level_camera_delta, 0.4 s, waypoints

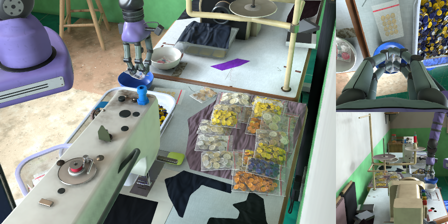R -113 690 1134, 5 99 -13, -43 -10 -90, 0, tips 18 -3 148, 18 9 149, -18 10 150, -18 -6 147. Camera 1532, -3 60 80, 100 5 0

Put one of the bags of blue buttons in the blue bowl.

R497534502501500501501t500507497i500488495m500485494r500510497
